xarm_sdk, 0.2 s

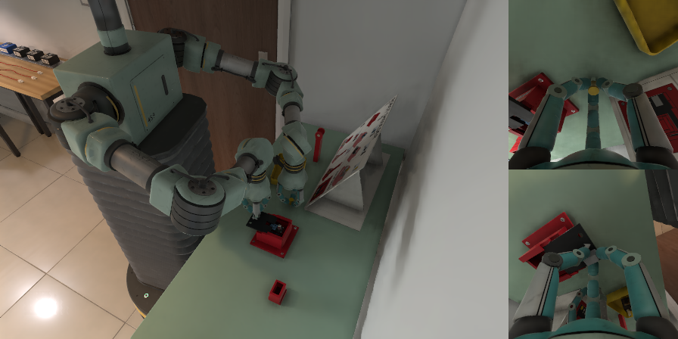R 411 -54 72, -3 -1 -100, -38 93 0, 13, tips 0 -14 146, 12 6 146, -13 8 146. L 500 53 37, 0 0 -100, 14 99 0, 11, tips 0 14 147, 11 -6 147, -13 -7 147. Base. Camera 639 -656 860, -26 68 -69, 94 33 -3
right.set_servo_cartesian([410.6, -54.2, 72.5, 179.9, -1.6, -157.7])
right.set_gripper_position(75)
right.move_thumb(0.0, -14.1, 146.2)
right.move_index(12.0, 6.5, 146.1)
right.move_middle(-13.0, 7.7, 146.2)
left.set_servo_cartesian([499.9, 53.4, 36.5, -179.9, 0.0, 172.2])
left.set_gripper_position(68)
left.move_thumb(0.0, 13.8, 146.8)
left.move_index(10.9, -6.3, 147.3)
left.move_middle(-12.8, -7.4, 147.2)
base.move(0.0, 0.0, 0.0)

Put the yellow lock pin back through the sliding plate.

right.set_servo_cartesian([410.7, -54.4, 72.5, 179.9, -1.6, -157.7])
right.set_gripper_position(0)
right.move_thumb(-1.0, -7.2, 143.3)
right.move_index(8.5, 4.1, 144.2)
right.move_middle(-6.0, -0.5, 141.9)
left.set_servo_cartesian([500.1, 53.8, 36.7, -179.9, 0.0, 172.2])
left.set_gripper_position(0)
left.move_thumb(0.0, 9.4, 144.2)
left.move_index(3.9, -2.3, 143.3)
left.move_middle(-5.9, -3.5, 143.2)
base.move(0.1, 0.1, 0.0)
